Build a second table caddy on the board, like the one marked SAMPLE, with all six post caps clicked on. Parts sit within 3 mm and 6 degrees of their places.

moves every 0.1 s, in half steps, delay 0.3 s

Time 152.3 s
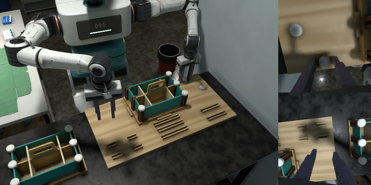C546 R470694405500600500402500480044e398631423 L568739511500600500411500455047e569656584

L500500500500500500460
L500500500500500500460
hold
hold
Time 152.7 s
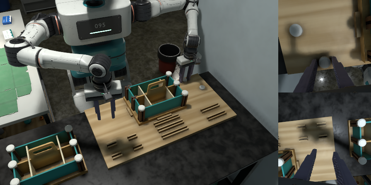C546 R470694405500600500402500480044e398631423 L568740511500600500411500455031e569656584

L500498500
L500486500
L500468500
L500442500e492512512
L498420500e494514506
L488412494
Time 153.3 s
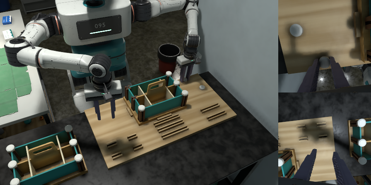C546 R470694405500600500402500480044e398631423 L568738511500600500411500455029e569656584

L476416488
L452430473
L431444463
L419458457
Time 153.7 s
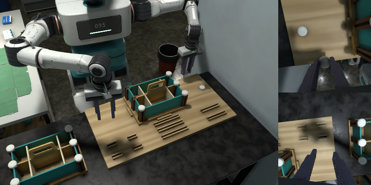C546 R470694405500600500402500480044e398631423 L567722510500600499411500455029e567658586

L413470453
L411480451
L409484449
L407490451e520446386
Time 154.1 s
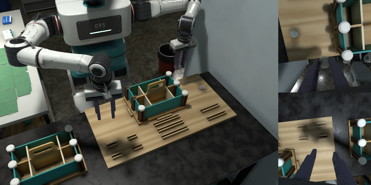C546 R470694405500600500402500480044e398631423 L553709503501600500411501455029e574653574

L407494451
L407496451
L407500449
L407504449
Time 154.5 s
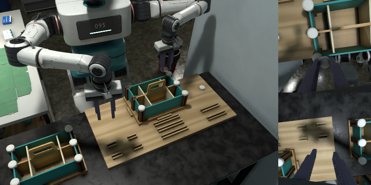C546 R470694405500600500402500480044e398631423 L533706493501600501411501455029e581642550

L407506449e458466377
L409508449e448472385
L411512451e443484395
L423516459e447494415
